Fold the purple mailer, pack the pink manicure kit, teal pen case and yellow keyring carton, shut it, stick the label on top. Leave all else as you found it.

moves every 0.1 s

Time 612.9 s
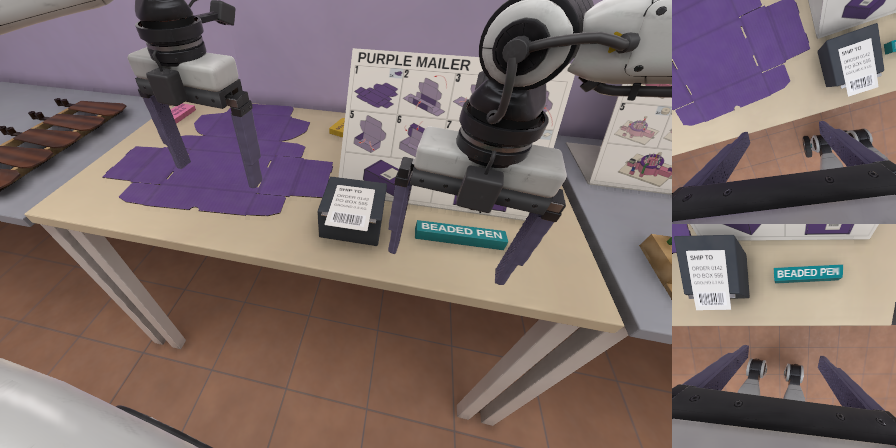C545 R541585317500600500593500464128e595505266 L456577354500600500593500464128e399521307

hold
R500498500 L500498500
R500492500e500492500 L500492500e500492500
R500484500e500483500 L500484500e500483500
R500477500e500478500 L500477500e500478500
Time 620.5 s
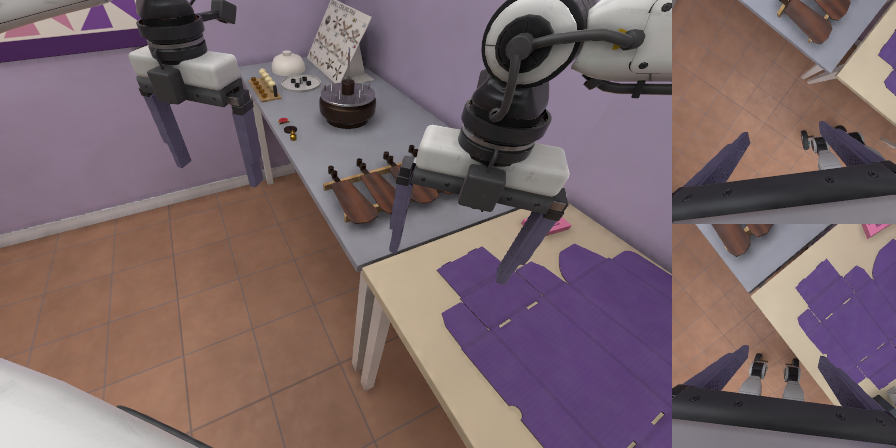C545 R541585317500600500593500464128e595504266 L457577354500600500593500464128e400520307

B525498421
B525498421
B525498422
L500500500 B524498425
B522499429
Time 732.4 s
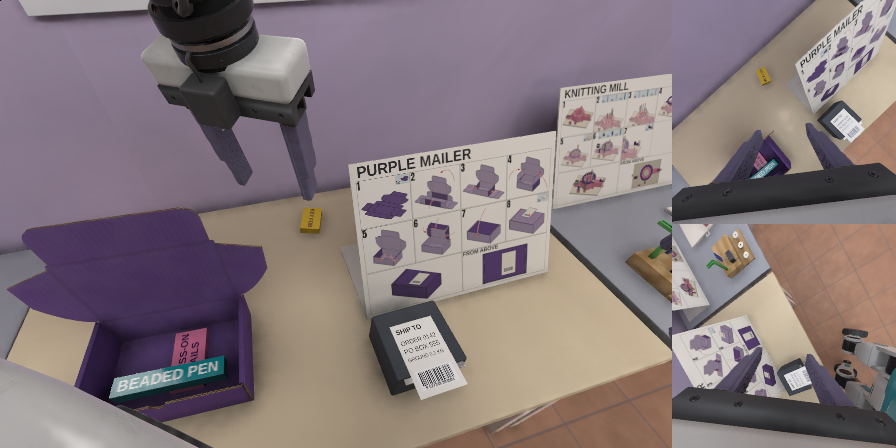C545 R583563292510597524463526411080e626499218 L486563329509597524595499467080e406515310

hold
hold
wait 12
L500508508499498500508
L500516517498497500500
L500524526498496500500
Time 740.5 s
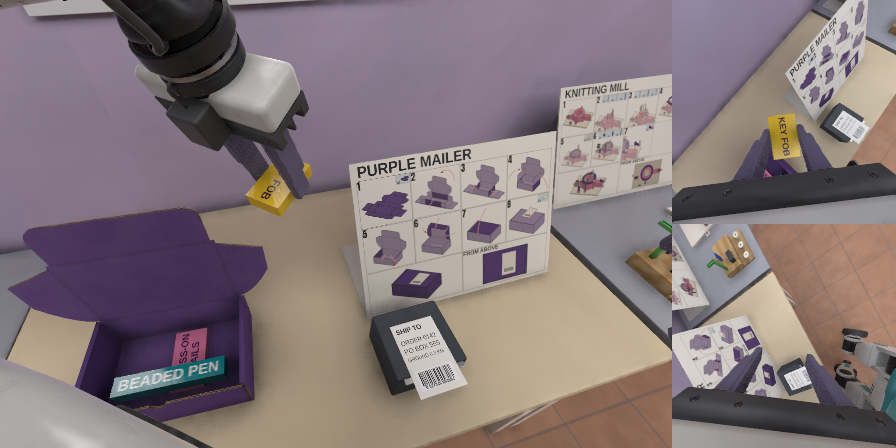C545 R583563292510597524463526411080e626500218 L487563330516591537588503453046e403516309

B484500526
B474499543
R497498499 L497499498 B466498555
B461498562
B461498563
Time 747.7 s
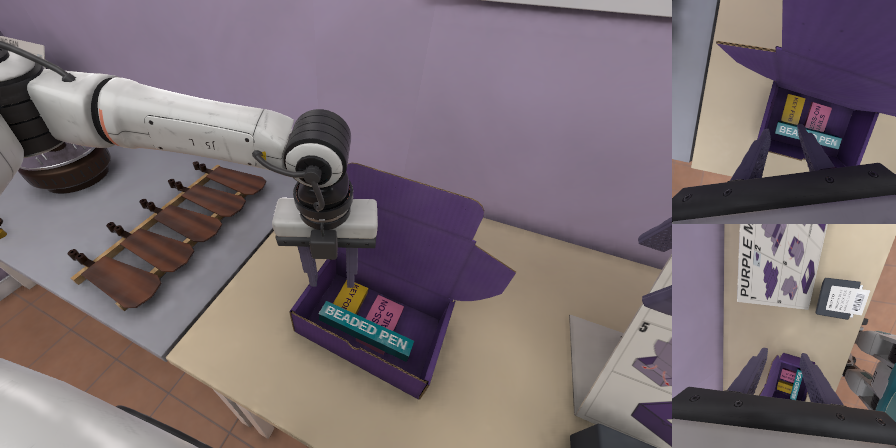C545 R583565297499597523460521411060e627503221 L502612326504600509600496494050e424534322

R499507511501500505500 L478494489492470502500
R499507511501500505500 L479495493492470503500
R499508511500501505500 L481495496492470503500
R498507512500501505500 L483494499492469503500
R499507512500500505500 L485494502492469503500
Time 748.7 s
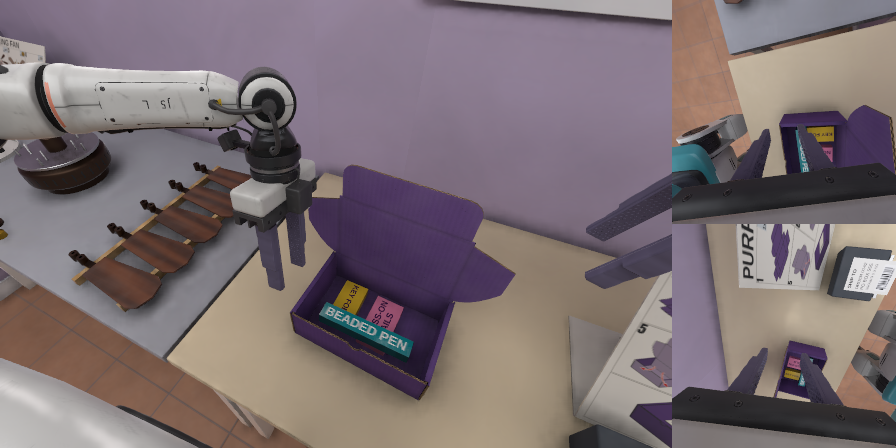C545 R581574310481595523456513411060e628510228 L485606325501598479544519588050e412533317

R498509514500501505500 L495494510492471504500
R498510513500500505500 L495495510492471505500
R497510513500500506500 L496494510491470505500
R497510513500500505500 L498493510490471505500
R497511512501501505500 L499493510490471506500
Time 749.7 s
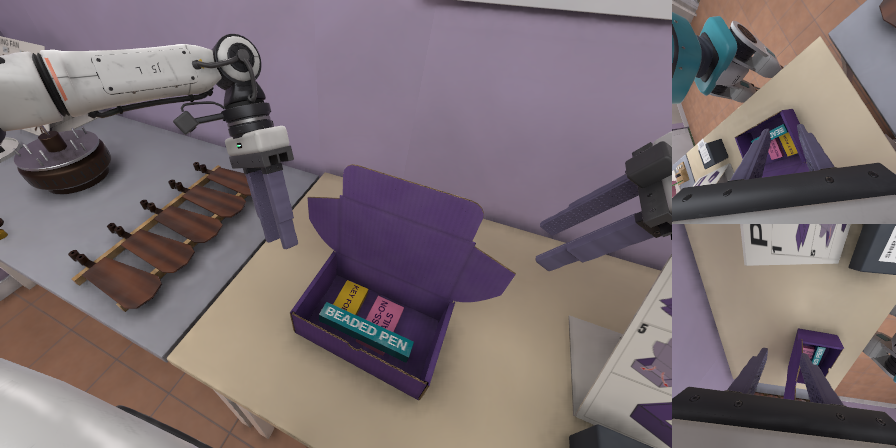C545 R578585324463590523454504411060e627519238 L482598335520587454440548564050e412533317

R495511509501501503500e498504507 L500491508487472507500
R496510508501500503500 L501491509487472507500
R496510506 L501491510487473507500
R496510504500500502500 L501490510487473507500
R495509504 L501489511486473507500
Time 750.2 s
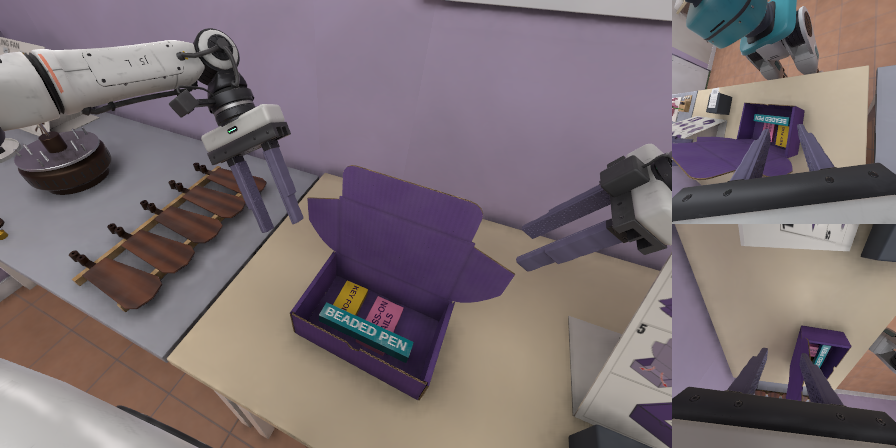C545 R575592328458588523453501412060e626523242 L482593341537577448412546506050e411534317

R495509504500500501500 L501489513486473507500
R496510505500500501500 L502490515485473507500
R496510505 L502489518485473506500
R496508504500500501500 L503489519484474505500
R496506502 L503490521484474505500
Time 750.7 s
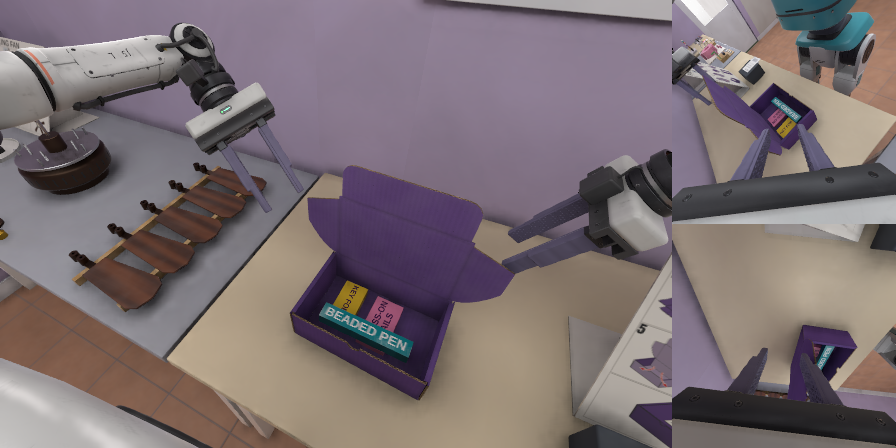C545 R573597331457587523453500412060e625526245 L483587349553569450416532455050e411534317

R497506502 L504491521484474505500
R498506501 L506492520484475504500
R498505501 L507496517485478503500
R498505502 L509500513487482502500
R497505502 L512504506491488501500e501500500
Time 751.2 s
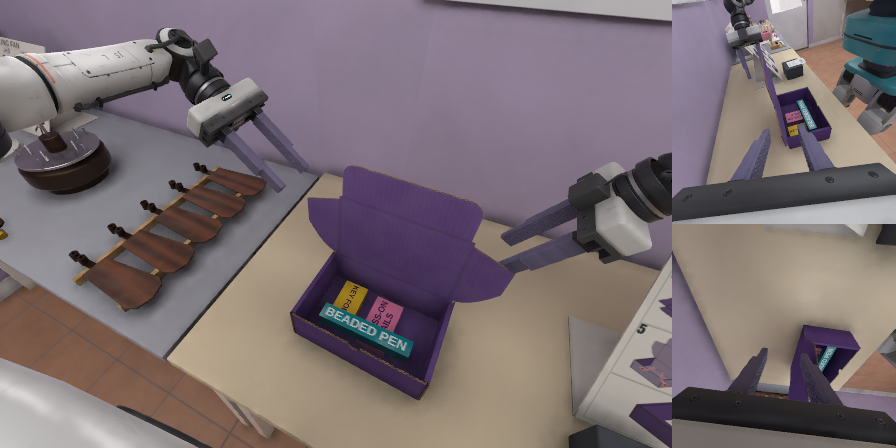C545 R571600332456587523453500412060e624527246 L486583359569559459445507417050e412536318

R497505501 L514507500495493501500
L510505498
R500501500 L503502499500499500500
hold
L499500500500500500500
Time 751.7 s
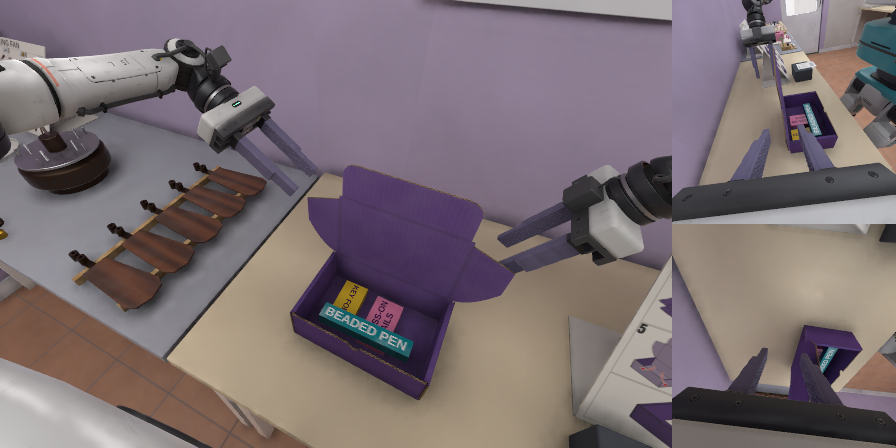C545 R571601332456587523453500412060e624527247 L490585360572557461453500412050e412535317

hold
L500500500
hold
R500500499
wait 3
R499500498 L509506497497500501490
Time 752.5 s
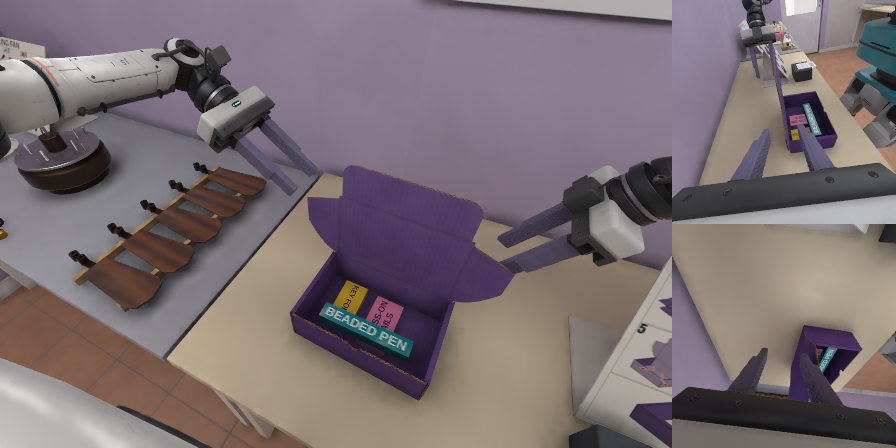C545 R571601332456587523453500412060e624527247 L490585360572557461453500412050e412535317

R499500496 L519513493495499503500
L527520488
R500500499 L529523484499500501500
L529524483
L527522484
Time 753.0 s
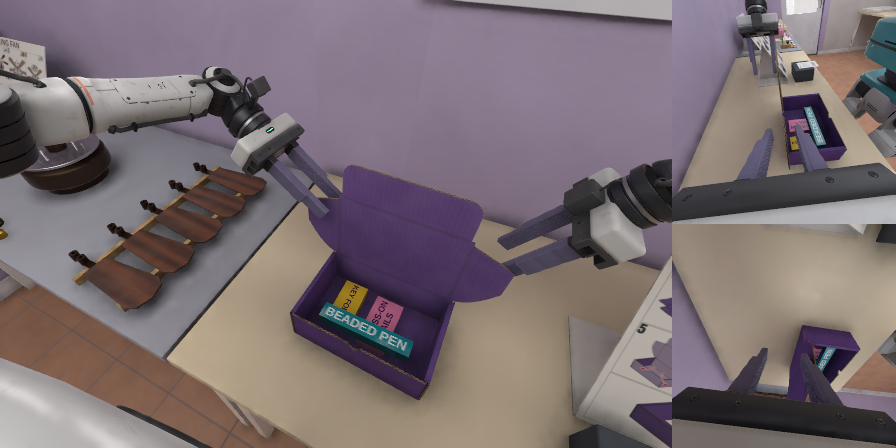C545 R570601331456587523453500412060e625527246 L502595354570558458453494412040e417539320

L522518486
L517514490501500499460
L508508493503500498500
L501502495504499497500
L498499497503499498500
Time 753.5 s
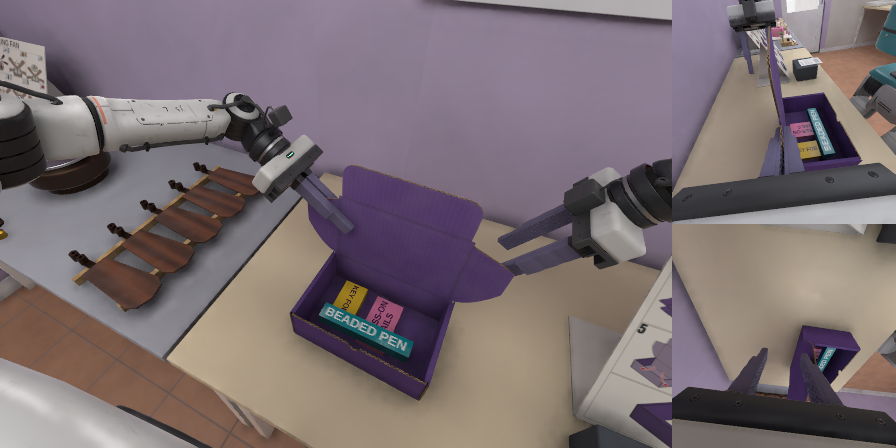C545 R570601331456587523453500412060e625527246 L511602348572557461453499412003e416541319

R499500499
R497500495
R495500490 L500500500500501500500
R492500485
R489500482e504493491
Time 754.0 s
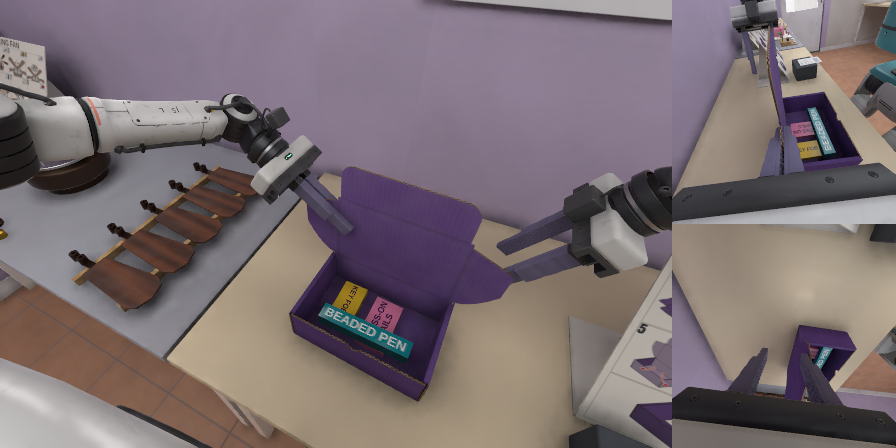C545 R569601328456587523453500412060e626526243 L511602347572557461453500412003e415541319

R484500482
R479500485
R474500490
R471500496
R471500503
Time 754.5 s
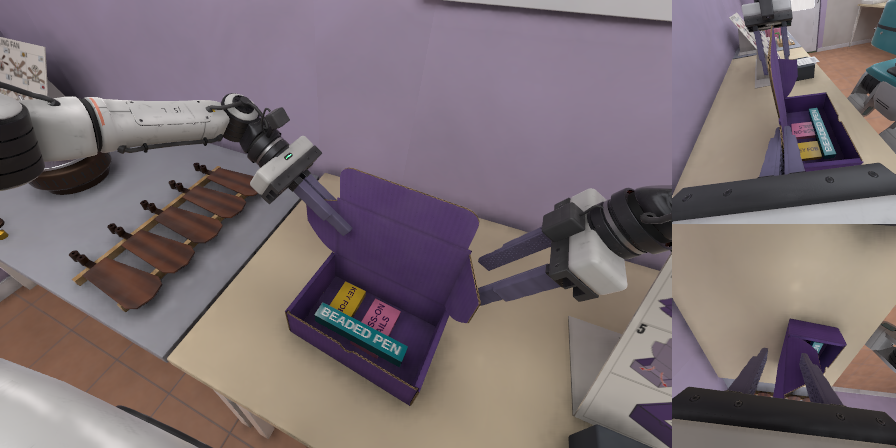C545 R557601320457587524453501412060e626523243 L510602347571557460451500413003e416542319

R474500509500499501500
R479501515500496501500
R485502519500494501500
R492503513500495501500
hold
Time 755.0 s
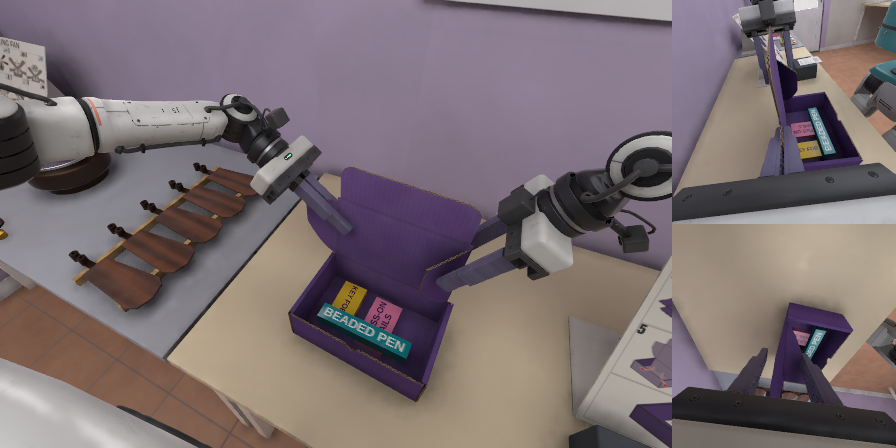C545 R548602327454587519460499408060e619525253 L511602347572557461453500412003e415541319

hold
R500500501501501500460
R500500501501501500460
R500500500500500500460
R500500500500500500460
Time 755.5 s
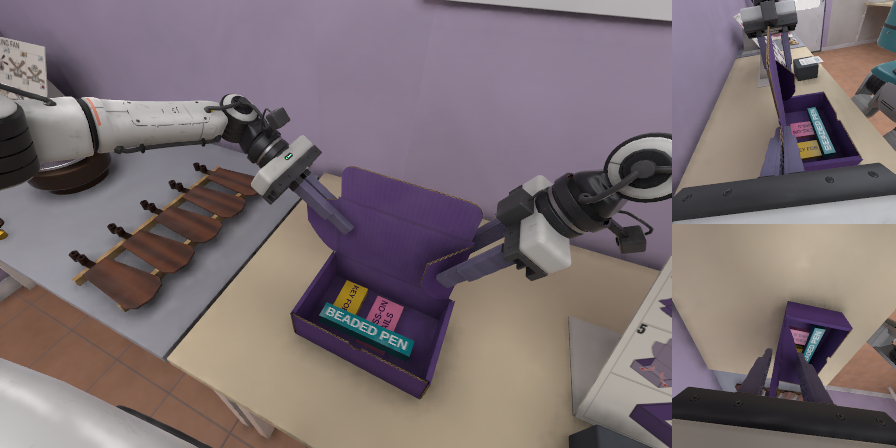C545 R548602326454587520460500408033e619525253 L511602348573557462454500411003e415541319

R501500501500500500467
hold
hold
hold
hold
hold
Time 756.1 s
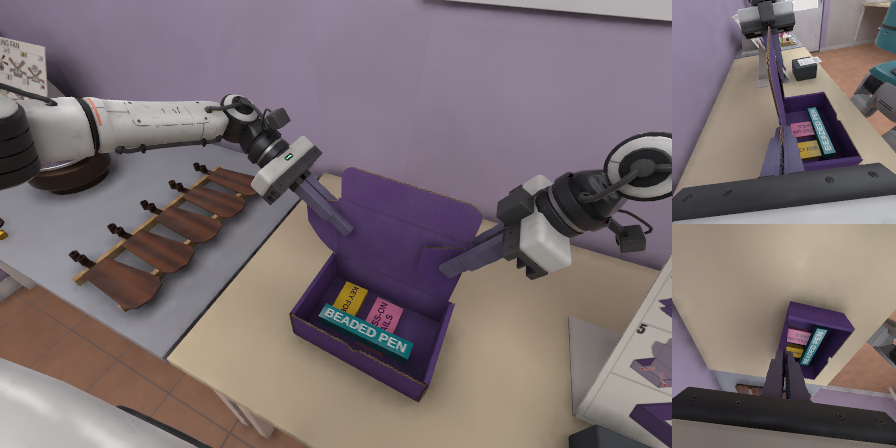C545 R548602327454587520460500408007e619526253 L511602347572557461453500412003e415541319

hold
L500500501500499500527
hold
hold
hold
L498498501
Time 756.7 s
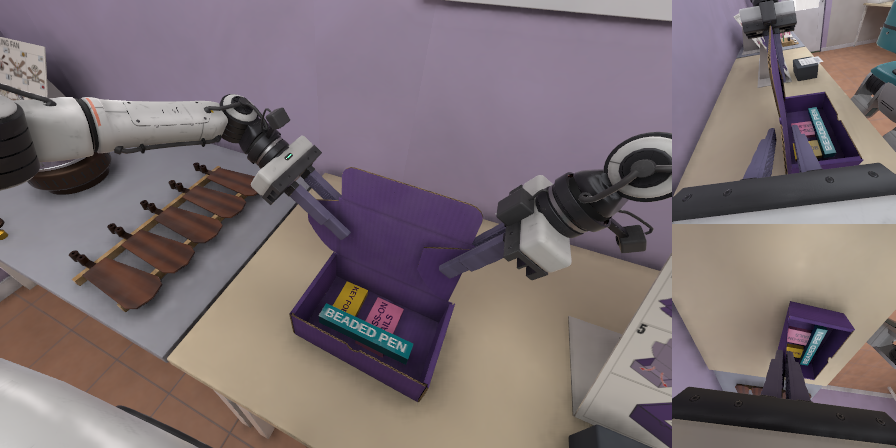C545 R548602327454587520460500409007e619525253 L511602348572557462453500412030e415541319

L488490506
L476481512
L467474517
L464472521500500500514
L470478529
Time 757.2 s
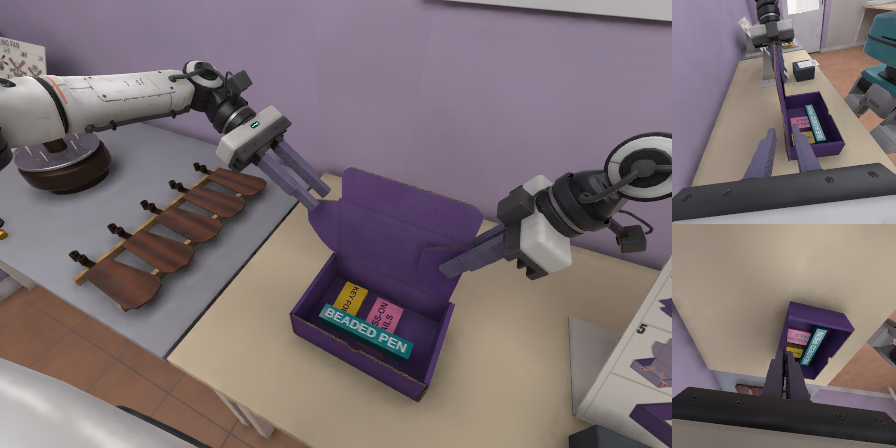C545 R548602327454587520460500408007e619525253 L496590356573557462454500411030e411538317

L480490534500501500530
R500500501500500500500 L499509532
L515524525
L522531510
L521528496
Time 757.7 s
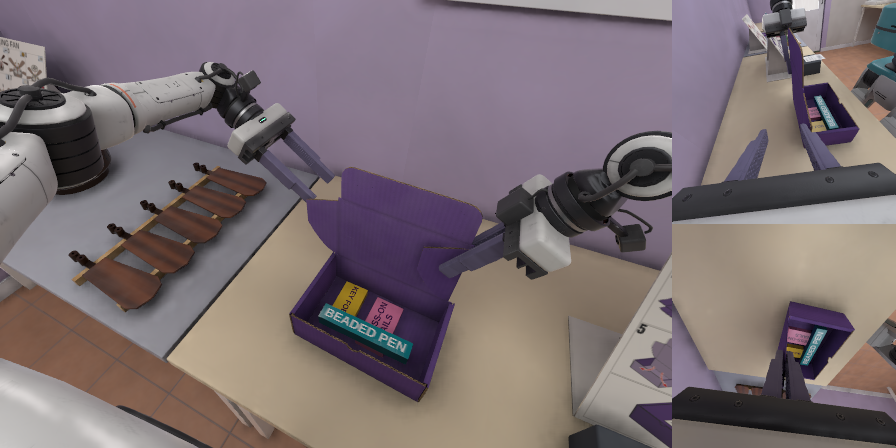C545 R548602327454587520460500408007e619525253 L497597368572557461453500412060e429544323

L511517491
L500507491
L493501487
L492500481e471492492
Re499496500 L495500476e471490490
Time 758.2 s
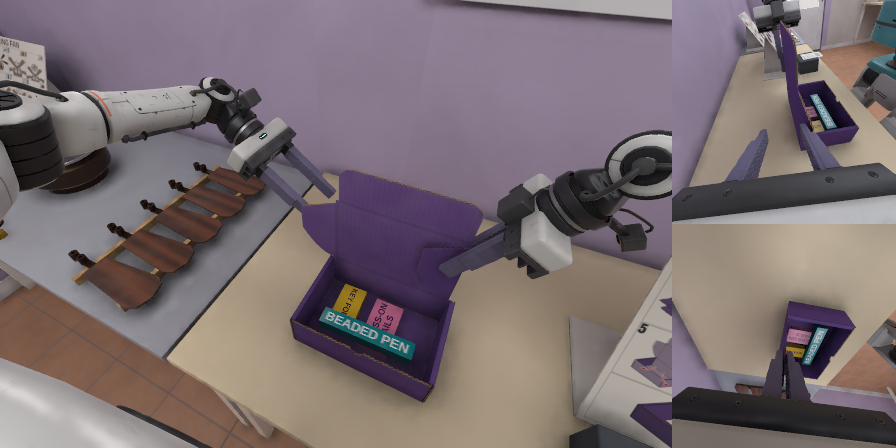C545 R548602327454586520460500408007e619525253 L498601360572558462453500412059e420543321

R500499500 L500500474
L507500473
L515500473
L521499478
L523500485
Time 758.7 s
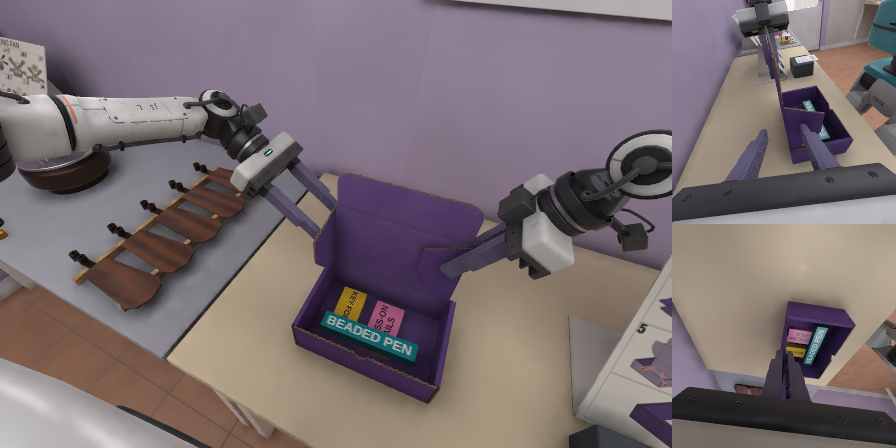C545 R548602326454587519461499408007e619525253 L503601348572558462453500412060e411540317

L523501493499504500500
L522503499499507499500
L515502501500505499500
hold
hold
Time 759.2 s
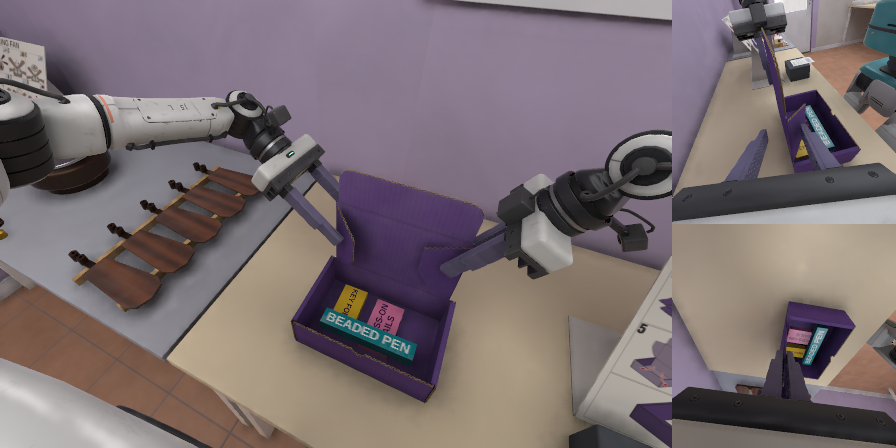C545 R548602327454587520460500408007e619524253 L510602347569557456446500416060e418542320

L501500501500499500460
L501500500500499500460
L501500500500500500460
hold
L501500501500500500463
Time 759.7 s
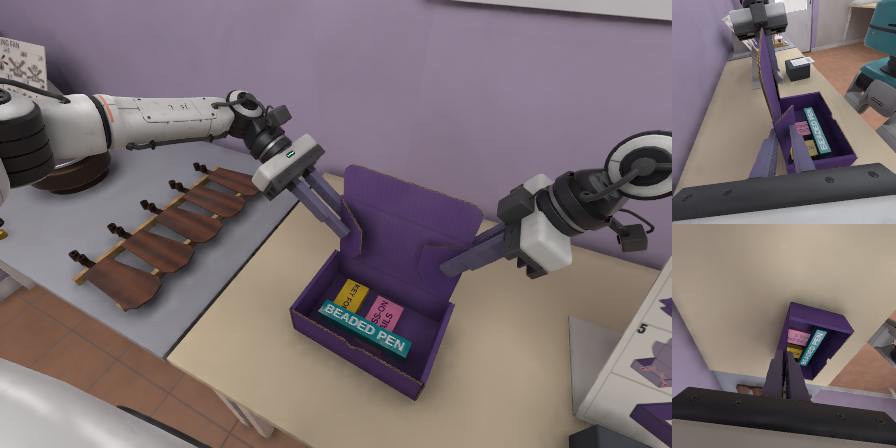C545 R548602327455587520459500409006e619524253 L510602347569557456447500415021e418542320

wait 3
L500501499
hold
hold
R500500500500500500540
L500500499500500500500
